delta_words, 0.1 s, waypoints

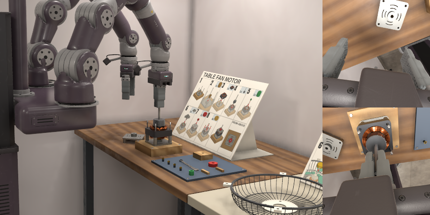R -1 325 1814, 0 100 0, 49 0 -87, 8. L -124 320 1989, 0 100 0, -14 0 -99, 94. Base. Camera 493, 0 18 98, 100 -2 0

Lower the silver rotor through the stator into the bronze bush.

R left 2 down 4 tipaway 0 close 7 L right 0 tipaway 0 B500500500
